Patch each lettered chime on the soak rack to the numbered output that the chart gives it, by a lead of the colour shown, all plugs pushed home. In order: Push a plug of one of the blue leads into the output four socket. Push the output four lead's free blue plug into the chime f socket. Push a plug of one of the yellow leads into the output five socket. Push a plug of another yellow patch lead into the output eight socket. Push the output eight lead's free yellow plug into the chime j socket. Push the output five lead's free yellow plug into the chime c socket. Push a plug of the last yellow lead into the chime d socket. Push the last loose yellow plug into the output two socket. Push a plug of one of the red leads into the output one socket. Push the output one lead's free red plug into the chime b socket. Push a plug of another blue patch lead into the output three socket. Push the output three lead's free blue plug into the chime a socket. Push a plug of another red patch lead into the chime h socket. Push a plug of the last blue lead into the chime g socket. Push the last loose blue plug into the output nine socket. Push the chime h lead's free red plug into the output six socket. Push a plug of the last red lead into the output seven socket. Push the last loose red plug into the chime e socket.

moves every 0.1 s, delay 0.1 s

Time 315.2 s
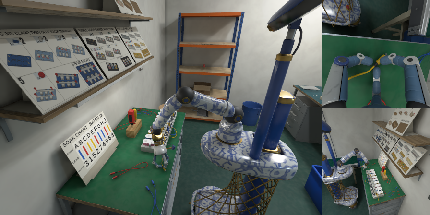C526 R503709456520586454437475426019t500483632i516509633m485509632e532587466

Rt500501501i497498499m500498501
R499504499t500504501i495497500m503497501
R498503498
R498504498t500504500i496498500m503497500
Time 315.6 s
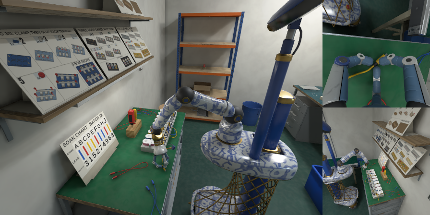C526 R502708456520586454438475426013t500486632i513507633m487508632e532587466

R499505498t500504500i500501500m504497500
Rt500504500m504498500
Rt500504500m504498500
R501502499t500504500m504497500
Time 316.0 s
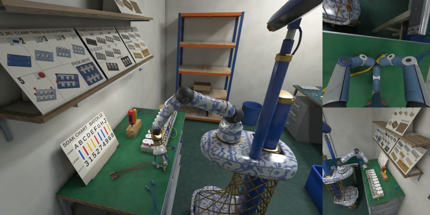C526 R502709456521586453438475426008t500489632i513508632m491507633e531588467

R501498499t500504500m501498500
R501493499t500501499i498498499m501498498
R500487499t500503497i495496497m505496496
R500481500t500504497i494496497m506495496
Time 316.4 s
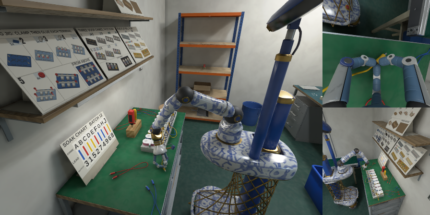C526 R502706456521586453438474426006t500491632i511507631m492506633e533586466

R500478500t500503498i497498499m505496497
R500476500t500504498i498499499m505495496
R500477500t500505497i498499499m506495495
R500486500i498499499m507494495
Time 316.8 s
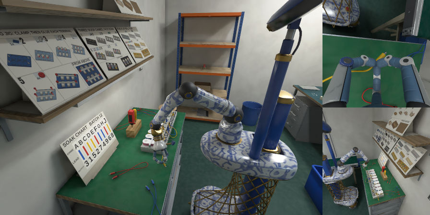C526 R502697456520586453438474426002t500491633i508504630m493506633e536579466

R500495500t500505497i498499499
Ri498499499
hold
R501498500
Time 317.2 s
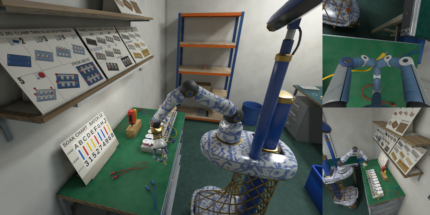C526 R502695456521586453438475426001t500491633i507504629m493506633e537578466

R501489501e505493496
R502477503501500500500
R504464506507501501500
R506455509513502501500
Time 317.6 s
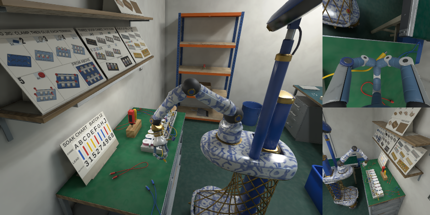C526 R503687457520588456438477425001t500491633i507504629m493506633e542571464

R508453512518503502500t500507496i497498498m508493493
R509455514522504503500t500507495i496498497m509492492e542466475
R511459518524504503500t500508495i495497497
R513462522525504503500
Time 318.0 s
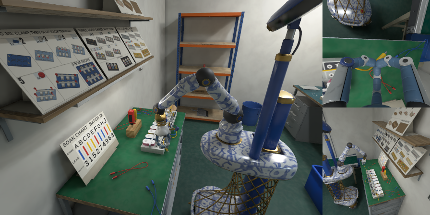C526 R507669464514597482434495425001t500492633i507504629m493507633e559557456

R516468528525505504500
R518475533525505504500m510492492
R520484536525505505500
R520492539525504505500e524495481
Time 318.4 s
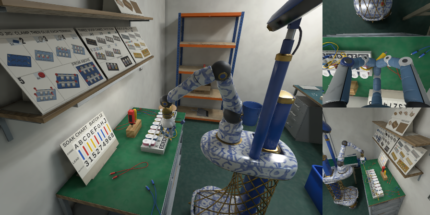C526 R514658478507599514428515432001t500492633i507504630m493507634e574549452

R517497541525504506500e516503474
R510500541525504506500e507511468
R497502541525504507500
R486505541525504508500
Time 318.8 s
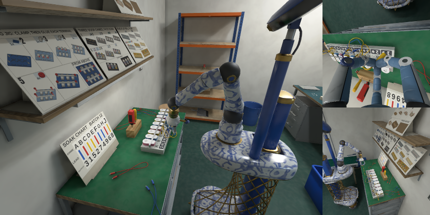C526 R518657495500589546422529444001t500492633i507504630m494507634e577552440

R481513538525504508500
R481521535525504509500
R484531529524503509500
R487539524523502509500
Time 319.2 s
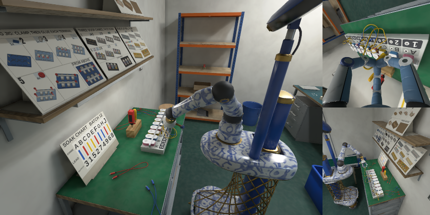C526 R510665510495569573416536460001t500492633i507504630m494507634e564575422

R491544517517501507500
R494545512511500505500
R498537507505500503500
R499526504502500501500
